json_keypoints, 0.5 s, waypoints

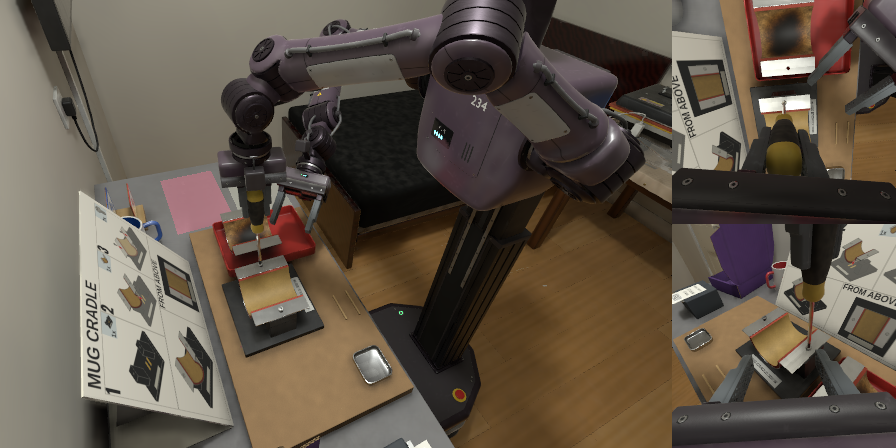R 441 -99 169, 59 66 -47, 74 -67 0, 70. L 524 -70 256, 0 0 -100, -98 18 0, 29. Base. Camera 666 485 735, -37 -64 -67, -90 44 8
{"right": {"points": [370.0, -177.6, 225.2, 407.5, -68.5, 169.4, 474.5, -128.7, 169.4]}, "left": {"points": [523.4, -69.9, 375.8, 499.8, -65.1, 255.8, 547.7, -74.1, 255.9]}, "base": [0.0, 0.0, 0.000]}

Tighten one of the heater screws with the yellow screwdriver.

{"right": {"points": [370.2, -177.8, 225.3, 407.7, -68.8, 169.4, 474.7, -129.0, 169.4]}, "left": {"points": [524.4, -70.4, 381.7, 514.7, -67.5, 261.7, 534.0, -72.8, 261.7]}, "base": [-0.1, 0.1, 0.000]}
